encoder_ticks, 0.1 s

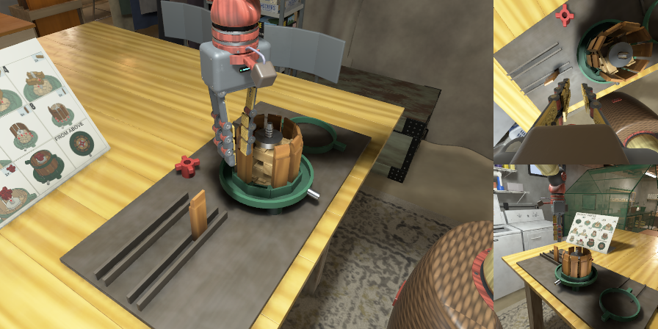R joints -21 0 26 93 -1 61 41, 517 182 204, 0 -2 -100, -33 -94 2, 25. Torso joints 276. Camera 196 548 558, 49 -60 -63, -76 -64 2
1809,2047,2344,3109,2036,2741,2513,25,276

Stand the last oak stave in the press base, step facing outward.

1787,2074,2338,3081,2047,2745,2797,25,276
